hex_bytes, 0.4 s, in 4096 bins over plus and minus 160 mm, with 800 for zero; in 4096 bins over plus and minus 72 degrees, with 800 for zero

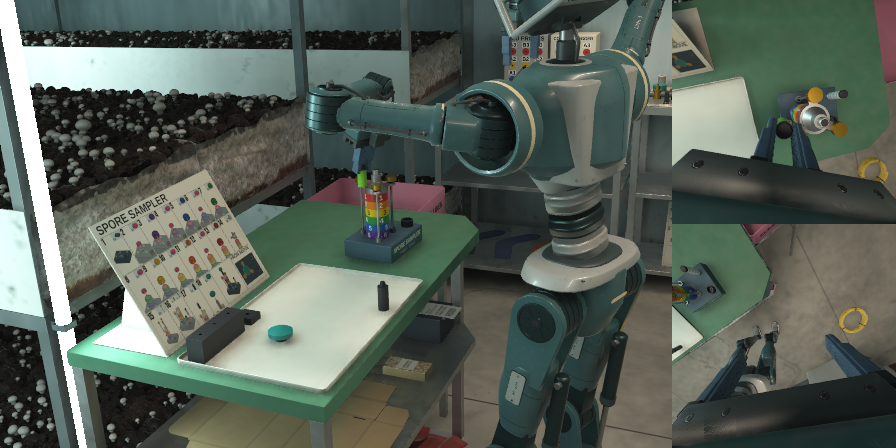R 454 338 2135, 0 100 0, 72 0 70, 110. L 32 546 1926, -20 95 24, 77 0 64, 21. Base. Camera 1653, -2 34 94, 100 6 0

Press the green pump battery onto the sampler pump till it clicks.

80080080080080080000085CB9E6A388380067AFFF800800800
